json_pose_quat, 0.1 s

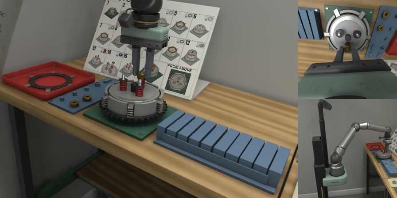R 625 178 107, 0 0 -100, -15 99 0, 24. Camera 23 -223 372, 77 48 -43, 55 -83 7
{"arm": {"position": [0.625, 0.178, 0.107], "rotation": [0.000, -0.078, 0.997, -0.001], "gripper": 0.024}}

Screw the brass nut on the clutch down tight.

{"arm": {"rotation": [0.000, -0.082, 0.997, -0.001], "gripper": 0.034}}
